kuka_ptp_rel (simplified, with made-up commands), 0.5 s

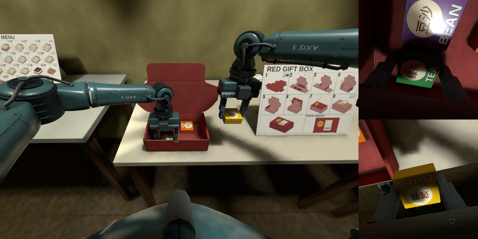R joints 115 37 -112 94 -64 88 -129, 460 -177 168, -13 0 -99, 1 -100 0, 57. L joints 91 19 -104 82 -81 79 -117, 475 55 22, -11 -2 -99, 2 -100 1, 70. Torso joints 323. Base. Head 0 42. Camera 113 0 458, 74 0 -67, 0 -100 0

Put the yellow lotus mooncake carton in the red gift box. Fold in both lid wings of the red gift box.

R: PTP_REL {A1 -0.57, A2 -1.33, A3 0.22, A4 -0.41, A5 0.01, A6 -0.50, A7 0.85}
R: GRIP(54.8)
L: PTP_REL {A1 5.14, A2 1.51, A3 0.87, A4 2.70, A5 4.05, A6 2.97, A7 0.56}
